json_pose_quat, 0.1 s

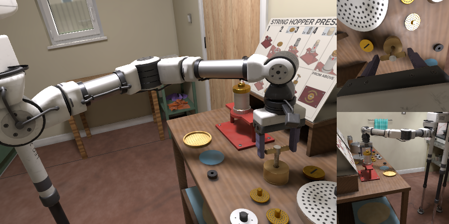R 853 21 94, 1 1 -100, -100 -7 -1, 78. Base. Camera 593 -474 467, -2 92 -40, 99 -5 -15
{"arm": {"position": [0.853, 0.021, 0.094], "rotation": [0.006, -0.731, 0.682, 0.000], "gripper": 0.078}, "base": [0.000, 0.000, 0.000]}

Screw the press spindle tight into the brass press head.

{"arm": {"position": [0.854, 0.021, 0.094], "rotation": [0.004, -0.731, 0.682, 0.000], "gripper": 0.038}}
